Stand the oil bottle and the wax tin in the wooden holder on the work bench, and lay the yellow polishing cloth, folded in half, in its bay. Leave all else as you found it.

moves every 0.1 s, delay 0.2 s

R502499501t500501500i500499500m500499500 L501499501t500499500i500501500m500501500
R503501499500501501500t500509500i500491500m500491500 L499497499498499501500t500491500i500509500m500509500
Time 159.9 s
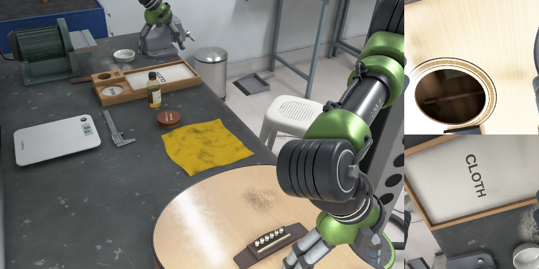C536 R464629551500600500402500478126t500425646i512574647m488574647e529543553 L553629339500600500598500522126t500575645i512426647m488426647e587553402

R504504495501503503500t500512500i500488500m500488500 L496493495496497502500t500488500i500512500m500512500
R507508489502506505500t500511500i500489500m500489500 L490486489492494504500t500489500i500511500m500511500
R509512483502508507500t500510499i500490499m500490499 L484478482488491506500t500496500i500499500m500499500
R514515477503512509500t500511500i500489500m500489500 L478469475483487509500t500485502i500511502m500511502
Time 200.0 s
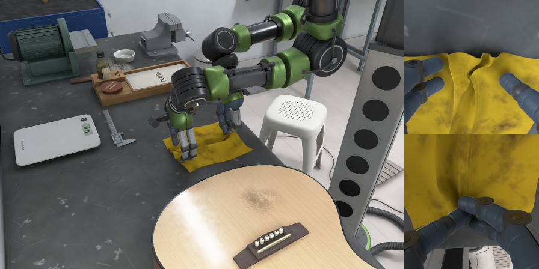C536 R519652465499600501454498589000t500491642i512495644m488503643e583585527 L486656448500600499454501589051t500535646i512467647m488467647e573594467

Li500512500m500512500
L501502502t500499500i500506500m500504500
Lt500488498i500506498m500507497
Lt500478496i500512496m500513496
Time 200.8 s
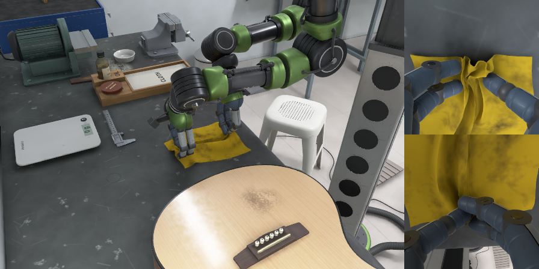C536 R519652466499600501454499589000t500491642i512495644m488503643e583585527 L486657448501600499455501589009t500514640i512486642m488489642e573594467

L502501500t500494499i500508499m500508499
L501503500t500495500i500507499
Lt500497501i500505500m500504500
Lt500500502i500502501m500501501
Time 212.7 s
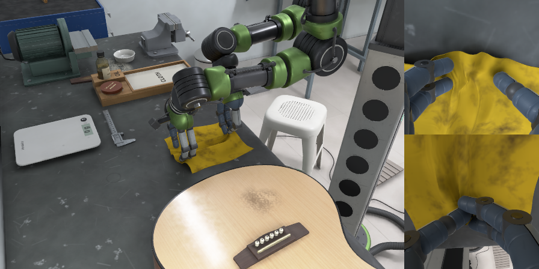C536 R519652465499600501454498589000t500491642i512495644m488503643e583585527 L487656447501600499451501587041t500533646i512475647m488474647e573594467

Lt500499500i500505500m500502499
L502502500t500499500i500505500
Li500505500
Li500506500
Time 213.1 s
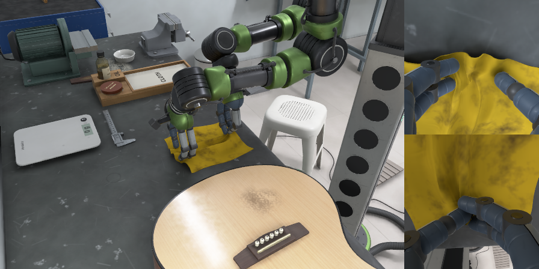C536 R519652465499600501454498589000t500491642i512495644m488503643e583585527 L487656446501600499451501587038t500534646i512480647m488476646e573594467

L501503500
Li500502499
L501503501t500490498i500508497m500506498
Lt500482495i500514495m500512496
L501502500t500477493i500517494m500516495
Lt500480494i500513495m500514496
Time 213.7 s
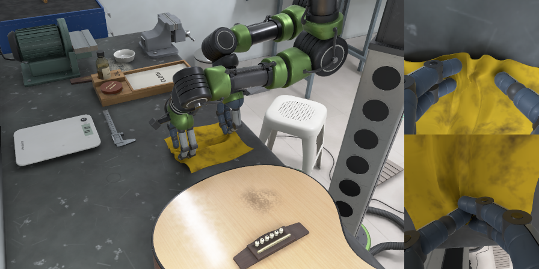C536 R519652465499600501454498589000t500491642i512495644m488503643e583585527 L487657447501600499451501587022t500525643i512489644m488483644e573594467

L502500499t500487496i500510497m500511498
L502501500t500492498i500508498m500509498
L502502501t500493498i500508498m500507499
L502503501t500492498i500509498m500506499
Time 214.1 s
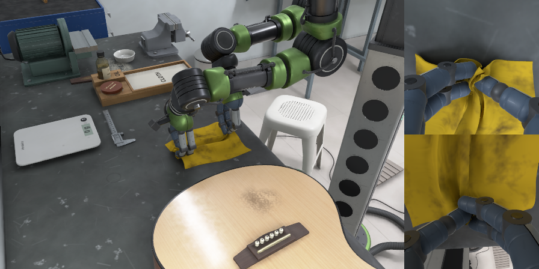C536 R519652465499600501454498589000t500491642i512495644m488503643e583585527 L487657446501600498451502587000t500511640i512497642m488495642e573594467

L501503501i500510497m500506499
L501504501t500491497
L501504501i500511497m500506498
L501503501t500490496i500511496
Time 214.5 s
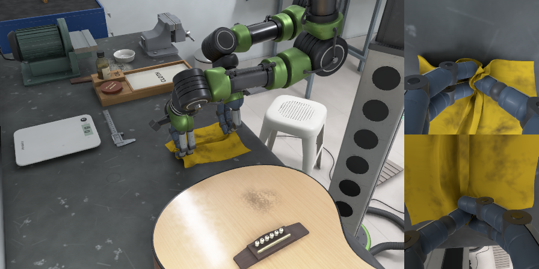C536 R519652465499600501454498589000t500491642i512495644m488503643e583585527 L487657446501600498450502587000t500511641i512497643m488496642e573594467

Lm500507497
Li500511496
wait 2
L501499501t500489496
L501495501
R501496501 L501486501i500512495
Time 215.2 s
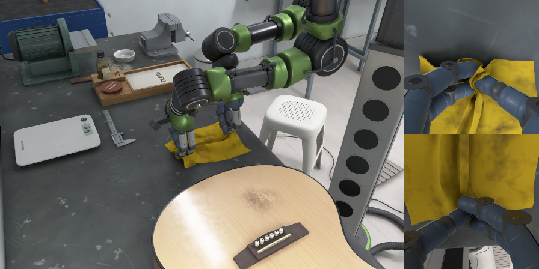C536 R519652465499600501454498589000t500491642i512495644m488503643e583585527 L487657446501600498450502587000t500511641i512498644m488497642e574594467

R501491501 L501477501t500488495m500508497
R501479501 L501468501i500513494
R501469502501500501500 L501464502
R499463505502500501500 L500463505502500501500
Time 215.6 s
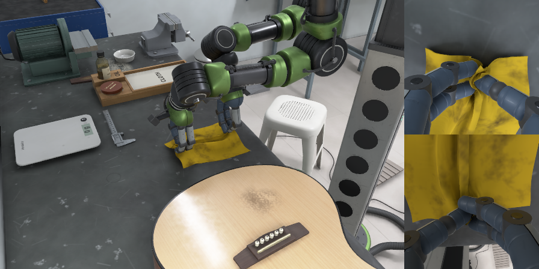C536 R519649466499600501454499589000t500491642i512495644m488503643e584586527 L487651446501600498451502587000t500511642i512498644m488497643e574594467

R497465507503500502500 L498466508504500501500
R496472507503500501500 L498473508504500501500i500513494
R497480506503500501500 L498480507503500501500
R499488504 L500489504502500501500
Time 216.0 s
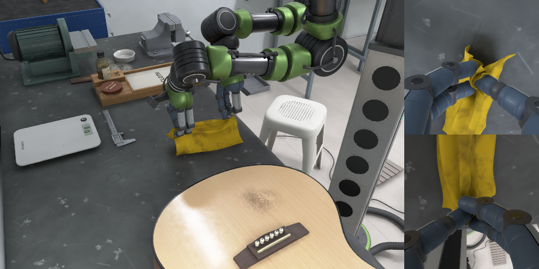C536 R518637467497600504454495589000t500491642i512495644m488503643e584586528 L486639449500600501450499587000t500512642i512498645m488497643e573594467

hold
hold
hold
hold
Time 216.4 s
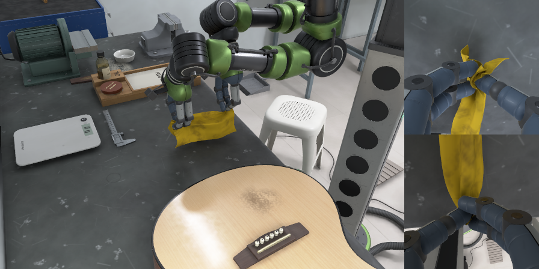C536 R517634468497600506454494589000t500491642i512495644m488503643e583585527 L486636450499600503450497587000t500512642i512498645m488497643e573594467

hold
hold
hold
hold
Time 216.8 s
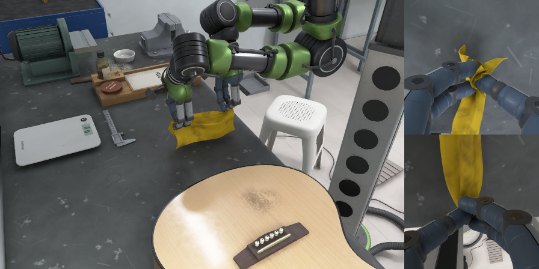C536 R517634468497600506454494589000t500491642i512495644m488503643e583585527 L486636450499600503450497587000t500512642i512498645m488497643e573594467

hold
hold
hold
hold
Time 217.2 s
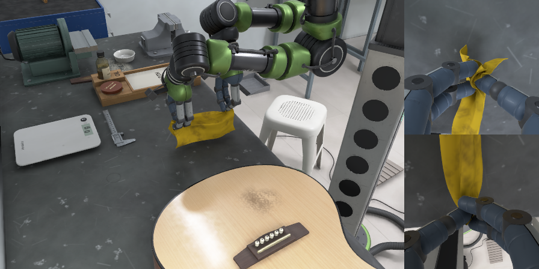C536 R517634468497600506454494589000t500491642i512495644m488503643e583585527 L486636450499600503450497587000t500512642i512498645m488497643e573594467

hold
R499500506 L498500506
R496500514501500501500 L495501514
R490501526 L490503526501500501500
R486502536502500501500 L486504536502500501500
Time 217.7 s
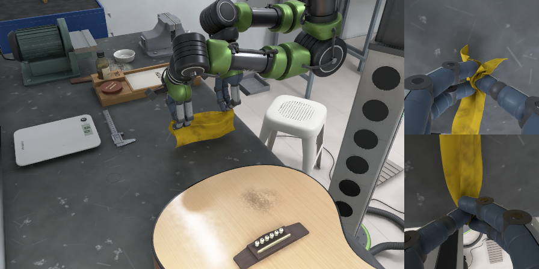C536 R517634469497600506454494589000t500491642i512495644m488503643e583586528 L485637450499600503450497587000t500512642i512498645m488497643e573594466

R481503546502500501500 L482505546503500502500
R478503553503500501500 L478506553503500502500
R477504557503500502500 L477507557503500502500
R477504558503500502500 L477507558503500502500
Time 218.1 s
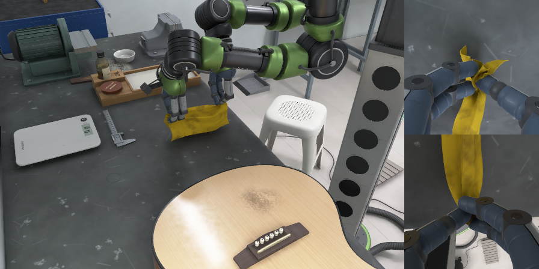C536 R511635482496600508454491589000t500491642i512495644m488503643e582586533 L479638463498600505450495587000t500512642i512498645m488497643e573594463

R477503558503500502500 L477506558503500502500
R477503557503500501500 L477505558503500502500
R477502557503500501500 L476504558504500502500
R477503557503500502500 L476504558504500502500
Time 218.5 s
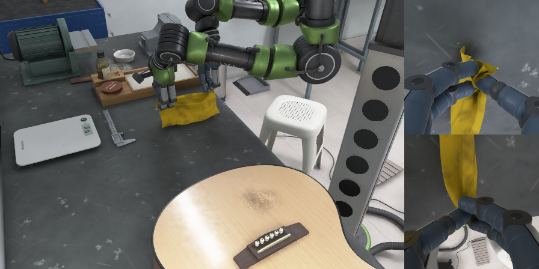C536 R503637503494599511455488588000t500491642i512495644m488503643e580586539 L471641483497600508451492587000t500512642i512498645m488497643e566595459

R476502557503500502500 L477504557
R477502556503500501500 L477503555503499502500
R477501554502499501500 L478502553
R478500552 L478502551i500513494
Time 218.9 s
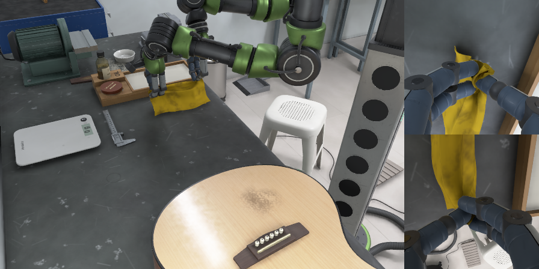C536 R494638523493599514455484588000t500491642i512495644m488503643e575584544 L462643504495599511451488586000t500512642i512498645m488497643e555596460

R478502550 L479502549501499501500
R479503548501499500500 L480503546t500487494m500508496
R481506543500498500500 L482504542500498500500
R483508539499497500500 L484504536499498500500
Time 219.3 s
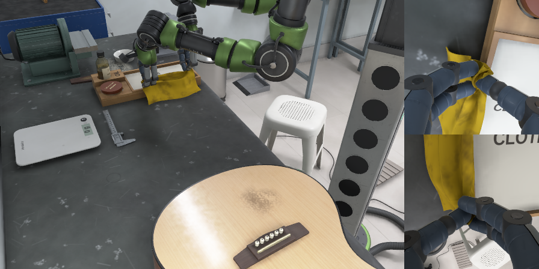C536 R486639541492599515454483587000t500491642i512495644m488503643e567580550 L454644521494599512450487585000t500512642i512498645m488498643e544595465

R485511534 L486505532499497500500
R487513530499498499500 L489506528499498500500
R489514526499498499500 L490507524499498499500
R490514523 L491506521
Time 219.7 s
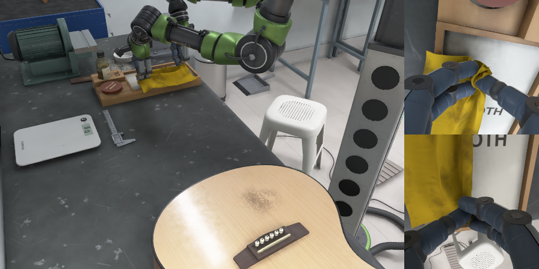C536 R479642555492599513452484586000t500491642i512495644m488503643e560574556 L448646534494599511447488584000t500512642i512498645m488498643e535592472

R492512519499499500500 L493505517499499500500
R495510515499499500500 L495504514499499500500
R498505509 L498502508
hold
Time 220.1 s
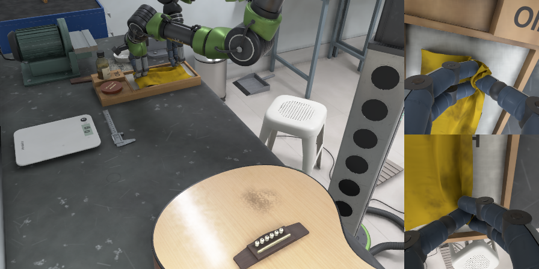C536 R475647562493599512450486585000t500491642i512495644m488503643e553568560 L444649542495599509446489583000t500512642i512498645m488498643e530590476

L501499501
R501499500
hold
hold
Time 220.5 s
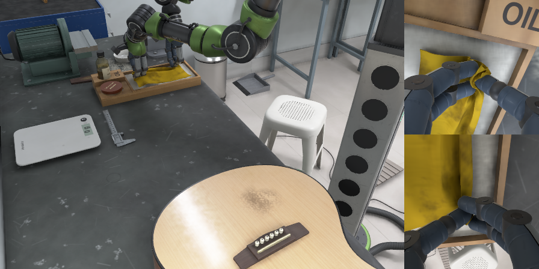C536 R475649564493599512449487585000t500491642i512495644m488503643e552567560 L444649543495599509446490583000t500512642i512498645m488498643e529590477

R501498501502500501500 L500499502502500501500m500508497
R501496502504500502500t500504498i500500498m500501500 L499498505504500502500t500494497i500504497m500500499
R501494502507500503500t500491502i500518502m500514503 L497496508507500503500t500507502i500487501m500486503
R501490503510500505500t500481504i500525502m500524504 L496493511510500505500t500516503i500475502m500476503
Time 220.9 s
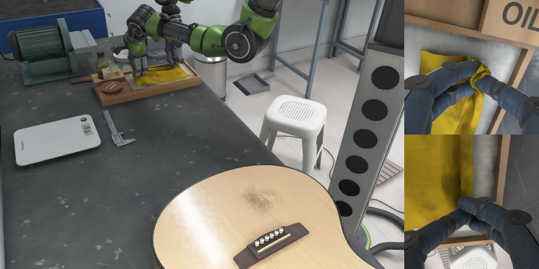C536 R474648564492599513450484585000t500491642i512496644m488503643e553567560 L443649544494599511446488583000t500512642i512498645m488498643e530590477

R501485502511500506500t500479504i500527502m500524503 L496487512511500506500t500519504i500473502m500474503
R501479502511500506500t500486502i500521501m500516501 L497481509511500506500t500513502i500481501m500484501
R502470499508500504500m500507500 L502471499508500504500i500492500
R504462495505500502500 L507464487t500501500m500498500
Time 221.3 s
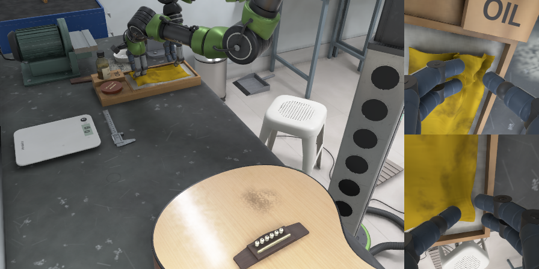C536 R474645565487596524451473583030t500474645i512519646m488524647e558573557 L442646547489597521447477581033t500526645i512476647m488476646e531591475

R507456489502501503500 L511457479502500501500
R509455485501502505500 L512455477
R510463485501502507500 L511462481501500500500
R508473489501502507500 L508473487
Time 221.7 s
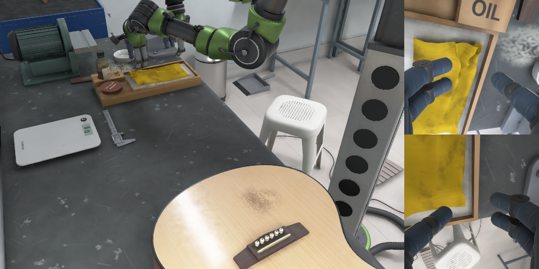C536 R475632563483594529452466581040t500471645i512528646m488528646e563577554 L444634543487595527447470580040t500529646i512472647m488472646e536593471

R505486494500501505500 L505486493
L502494498500500500500
hold
hold
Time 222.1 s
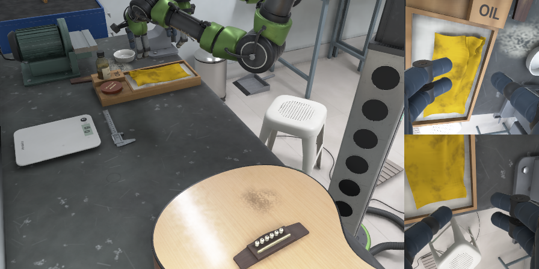C536 R477623560477592530457462582040t500471645i512528646m488528646e567580553 L446625539487595528447470579040t500529646i512472647m488472646e538593470

hold
hold
hold
L502499500
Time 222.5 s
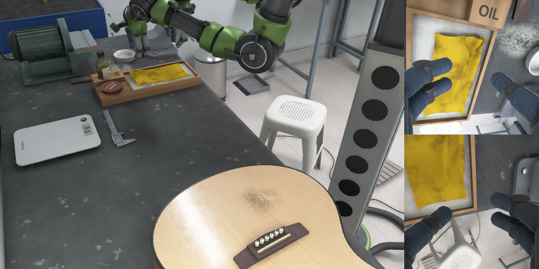C536 R477623560477592530457462582040t500471645i512528646m488528646e567580553 L446625539487595528447470579040t500529646i512472647m488472646e538593470

L502499500
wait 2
L496498490501500499500
L490496478502500497500
L482495464503500495500
